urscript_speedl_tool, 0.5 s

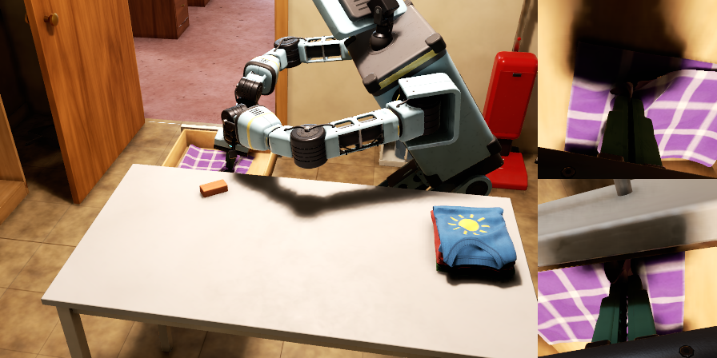R -117 1052 1736, -21 96 -18, 96 18 -20, 4. L -140 1053 1634, -15 96 24, -96 -19 18, 2. Base. Camera 1813, -1 56 83, 100 1 0

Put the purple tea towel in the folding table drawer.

speedl(in_tool([0.005, -0.001, 0.024, -0.02, 0.00, 0.00]), a=5) # right
rq_move(241) # right
speedl(in_tool([0.006, -0.001, 0.024, 0.02, 0.00, 0.00]), a=5) # left
rq_move(255) # left
set_base([0.000, 0.000, 0.000])
